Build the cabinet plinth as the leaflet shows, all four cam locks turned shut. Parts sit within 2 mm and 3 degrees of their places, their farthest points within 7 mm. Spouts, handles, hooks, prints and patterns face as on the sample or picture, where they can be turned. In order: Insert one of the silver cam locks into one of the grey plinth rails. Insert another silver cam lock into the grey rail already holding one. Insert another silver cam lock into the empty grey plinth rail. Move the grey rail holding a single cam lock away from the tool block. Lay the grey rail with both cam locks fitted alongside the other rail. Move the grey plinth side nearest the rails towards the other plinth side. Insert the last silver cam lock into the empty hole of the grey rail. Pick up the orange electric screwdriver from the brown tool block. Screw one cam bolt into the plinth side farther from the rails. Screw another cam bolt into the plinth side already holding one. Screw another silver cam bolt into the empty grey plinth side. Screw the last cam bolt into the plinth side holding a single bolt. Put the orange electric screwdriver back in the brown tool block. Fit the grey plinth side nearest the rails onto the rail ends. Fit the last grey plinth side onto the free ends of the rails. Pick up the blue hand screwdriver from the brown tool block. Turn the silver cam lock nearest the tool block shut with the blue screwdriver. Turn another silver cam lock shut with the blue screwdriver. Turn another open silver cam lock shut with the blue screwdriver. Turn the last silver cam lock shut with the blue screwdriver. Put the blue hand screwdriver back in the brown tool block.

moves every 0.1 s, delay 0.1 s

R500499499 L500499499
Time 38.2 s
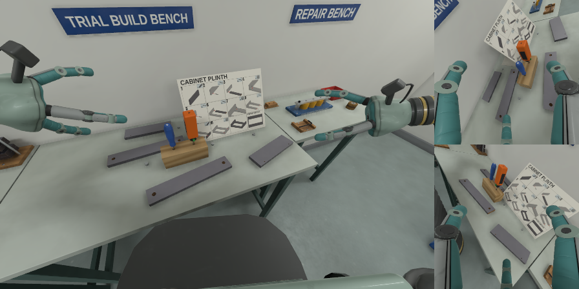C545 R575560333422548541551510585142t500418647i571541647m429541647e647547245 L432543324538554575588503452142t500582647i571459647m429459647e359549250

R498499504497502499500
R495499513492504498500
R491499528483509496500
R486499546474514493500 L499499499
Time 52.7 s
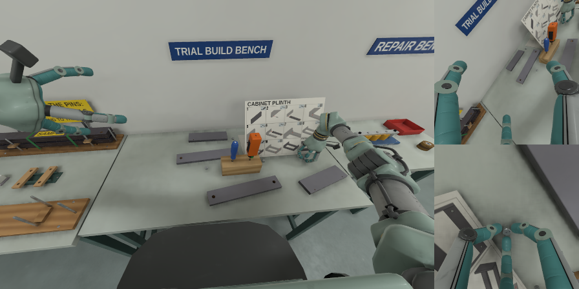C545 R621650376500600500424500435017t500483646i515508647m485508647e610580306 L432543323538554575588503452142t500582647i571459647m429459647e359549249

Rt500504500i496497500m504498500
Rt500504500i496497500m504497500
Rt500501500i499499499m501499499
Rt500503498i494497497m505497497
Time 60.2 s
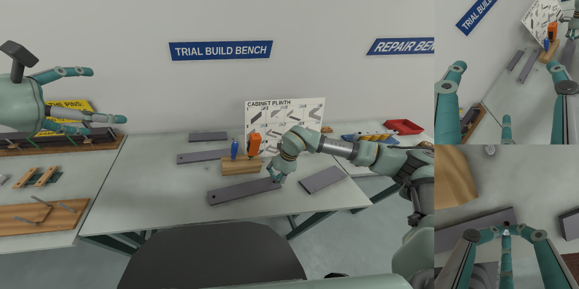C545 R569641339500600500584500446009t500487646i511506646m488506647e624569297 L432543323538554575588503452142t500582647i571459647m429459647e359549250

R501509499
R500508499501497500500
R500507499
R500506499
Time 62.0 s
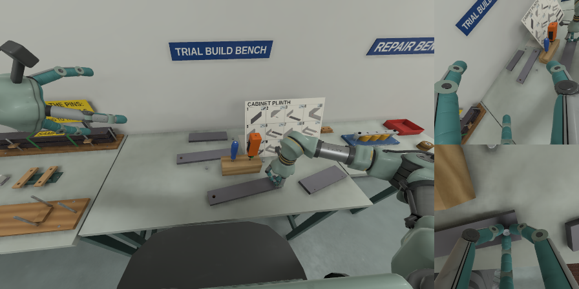C545 R569647339500600501586501449014t500485646i513508647m487507647e624572296 L432543323538554575588503452142t500582647i571459647m429459647e359549250

hold
Rm498501500
Rm498501500
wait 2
R500496499m500499500
R500493499
R500491499i501500500m501500500
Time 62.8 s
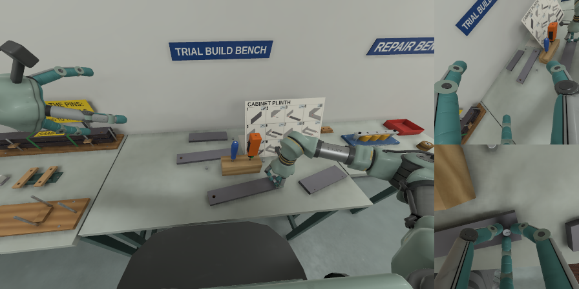C545 R569647339500600501586501449018t500483646i514509647m484509646e624572296 L432543323538554575588503452142t500582647i571459647m429459647e359549250

R500490499t500499500m500501500
hold
hold
hold
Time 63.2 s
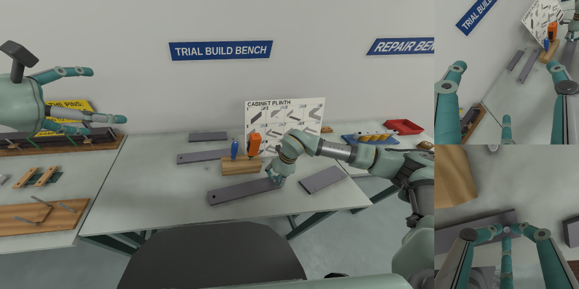C545 R569644339500600501586501449019t500483646i515509647m485509646e624571296 L432543323538554575588503452142t500582647i571459647m429459647e359549250

Rt500503500i496498500m503498500
Rt500504500m504498500
Rt500504500i496497500m504498500
Rt500504500i495497500m504497500
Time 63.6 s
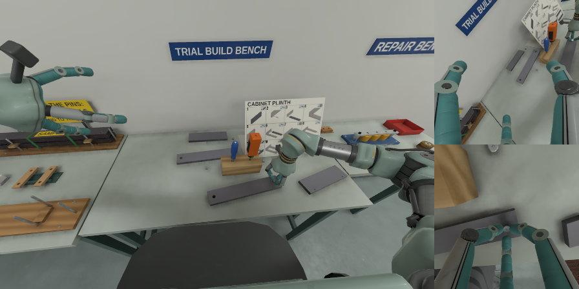C545 R569644339500600501586501449012t500486646i512507647m487507647e624571296 L432543323538554575588503452142t500582647i571459647m429459647e359549250

Rt500504500i495497500m504497500
Rt500504500i495497500m504497500
Rt500504501i495497500m505498500
Rt500504501i496498500m505498500
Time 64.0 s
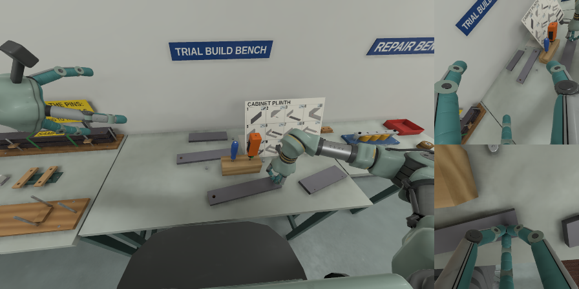C545 R569644339500600501586501449003t500490646i507504647m491505647e624571296 L432543323538554575588503452142t500582647i571459647m429459647e359549250

R500499499t500505500m505498500
R500502499t500503498i495497497m504498498
R500505499t500505497i492495496m506496496
R500507499t500505497m506496496
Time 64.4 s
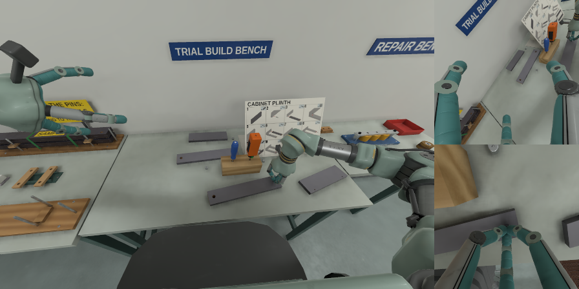C545 R569644339500600501586501449000t500492647i506504648m493504648e624571296 L432543323538554575588503452142t500582647i571459647m429459647e359549250

R500507499i493496496
R500507499
R500505499
R500504499
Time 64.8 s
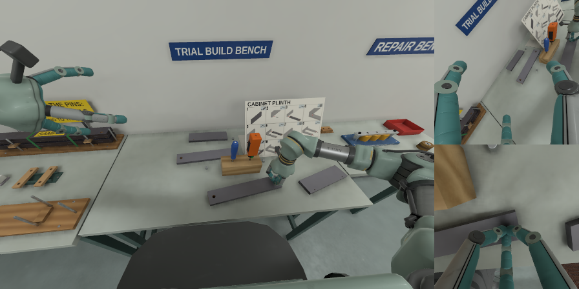C545 R569647339500600501586501449000t500492647i505503647m493503647e624572297 L432543323538554575588503452142t500582647i571459647m429459647e359549250

R500501498
R500495498
R500487498i494496497
R500480499
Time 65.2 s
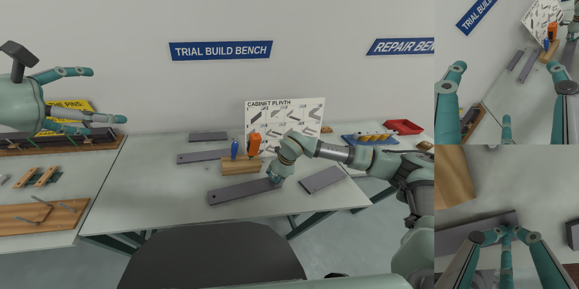C545 R569646339500600501586500449000t500492647i506503647m493504647e624572297 L432543323538554575588503452142t500582647i571459647m429459647e359549250

R500476500t500504498
R500482499i494497496m505497497
hold
R501495499
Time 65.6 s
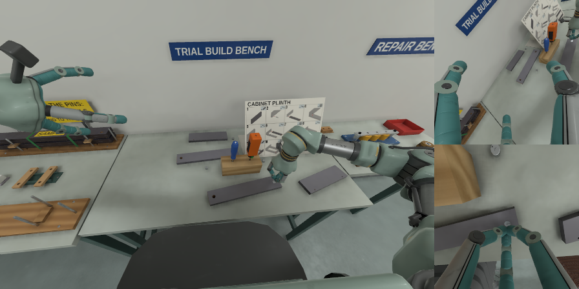C545 R569641339500600501586501449000t500492647i506503647m493504647e624569297 L432543323538554575588503452142t500582647i571459647m429459647e359549250

R501498499i494497497
hold
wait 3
Re498490505
Re498482507
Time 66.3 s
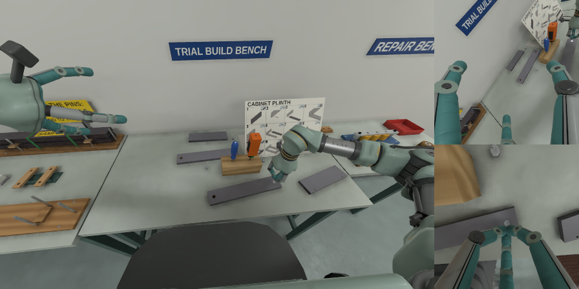C545 R569640339500600501586501449000t500492647i506504647m493504647e625569297 L432543323538554575588503452142t500582647i571459647m429459647e359549250

Re496474510
Re496471510
Re495471510
Re492472511
